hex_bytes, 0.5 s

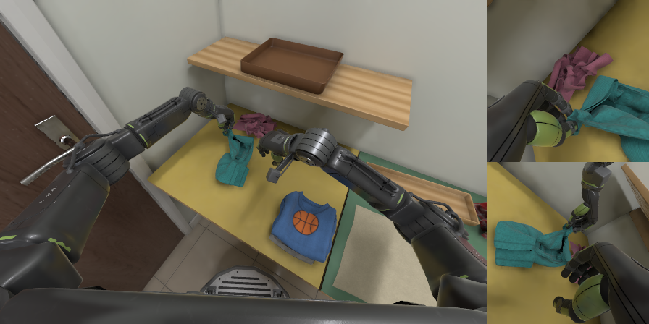R 85 462 373, 7 97 24, -64 -14 75, 30, tips 15 24 124, 21 69 125, 4 69 126, -13 70 122, -27 72 109. L -71 516 559, -1 100 4, -67 3 -74, 0, tips 17 -45 123, 21 -61 125, 3 -51 127, -13 -50 122, -28 -51 110. Base. Head 2 52. Camera 605, 0 79 61, 100 0 0

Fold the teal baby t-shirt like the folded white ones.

800800800800800800B158008008008008008008008008008008008008008008007107CE75778D8785D6FFF800800800800800800800800800800800800800800800800800800800800
